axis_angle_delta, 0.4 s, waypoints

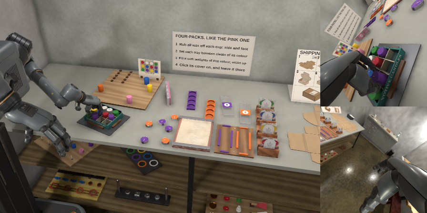R 495 -341 1317, 0 0 -100, 100 0 0, 96, tips 17 -13 122, 29 106 123, 6 107 125, -18 107 121. L 290 369 866, -13 17 -98, -75 -66 -2, 17, tips 16 -23 123, 25 -67 125, 6 -45 64, -14 -43 57. Base. Camera 935 -901 1883, -17 79 -58, 98 19 -3

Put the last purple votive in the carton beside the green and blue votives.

right position: 0.0 0.0 0.0
left position: 0.0 0.0 -0.9; rotation: -0.99 -0.09 0.11 0.1; gripper: 0.2; thumb: 0.2 -1.1 -0.2; index: -0.1 1.1 -0.3; middle: 0.0 0.0 0.0; ring: 0.0 0.0 0.0
base: 0.0 0.0 0.0
